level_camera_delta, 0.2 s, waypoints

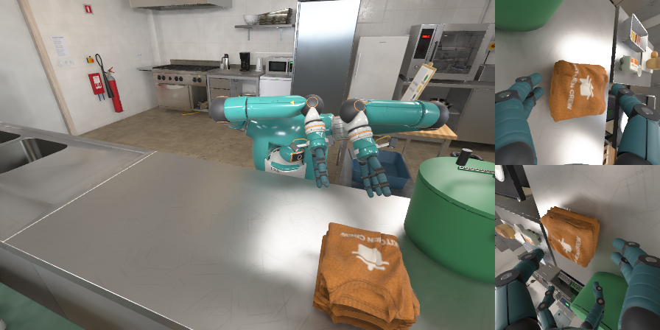R 220 379 592, 9 77 -63, 27 58 76, 104, tips 0 -61 145, 12 60 147, -12 60 147. L 352 370 528, 22 75 -62, -27 -57 -78, 105, tips 0 61 146, 12 -61 147, -12 -60 147. Base. Camera 576, 0 48 88, 100 1 0

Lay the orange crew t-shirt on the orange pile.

R484482508500500500512t500491500i500508500m500508500 L491478500493499499512t500508499i500492499m500492499 B500501500
